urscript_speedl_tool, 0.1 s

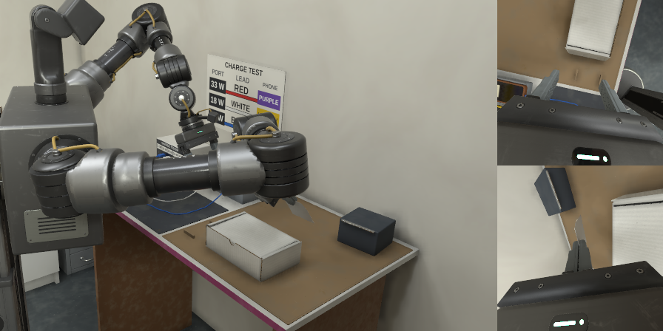R 138 527 1164, 50 71 50, -51 71 -49, 0. L -86 506 1296, 38 90 -23, -73 14 -67, 76. Base. Camera 690, 2 35 94, 100 -5 0

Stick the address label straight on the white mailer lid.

speedl(in_tool([-0.137, 0.146, -0.128, -0.01, 0.02, 0.02]), a=5) # right
rq_move(255) # right
speedl(in_tool([0.000, 0.000, 0.000, 0.00, 0.00, 0.00]), a=5) # left
rq_move(80) # left
set_base([0.000, 0.000, 0.00])
